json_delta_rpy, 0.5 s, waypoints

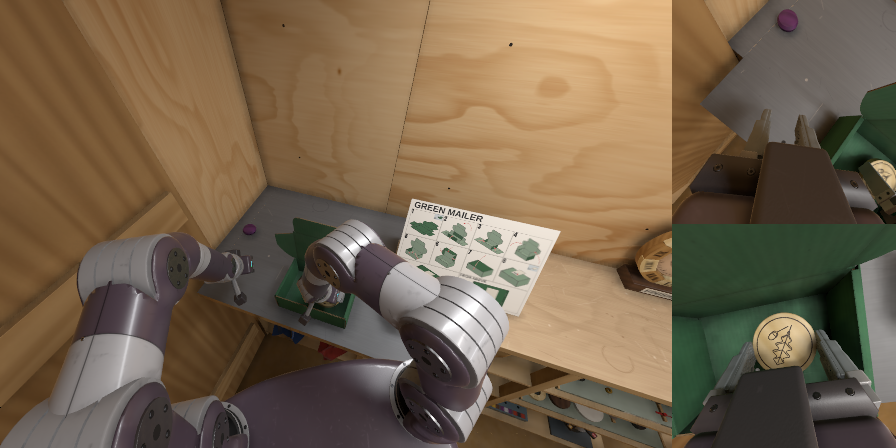R 406 -61 945, 35 -20 -91, -50 -87 0, 86. L 501 188 1036, 56 0 -83, 0 -100 0, 36. Base. Camera 20 -14 1720, 65 -13 -75, -19 -98 0

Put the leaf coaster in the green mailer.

{"right": {"position": {"x": 0.1, "y": 0.2, "z": -19.6}, "rotation": {"roll": 0.2, "pitch": -0.2, "yaw": 0.1}, "grip": 0.86}, "left": {"position": {"x": 0.0, "y": -0.3, "z": 0.0}}, "base": {"forward": -0.1, "left": 0.3, "turn_left": 0.0}}
